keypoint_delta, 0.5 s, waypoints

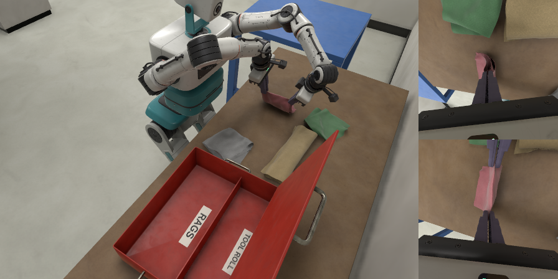R 245 803 967, 24 94 24, -54 34 -77, 4. L 353 803 896, -14 87 47, -53 33 -78, 3. Base. Camera 904, 0 76 65, 100 -1 0

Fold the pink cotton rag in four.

R470544456496502495501499502 L468544456499502495503499502 B500500500
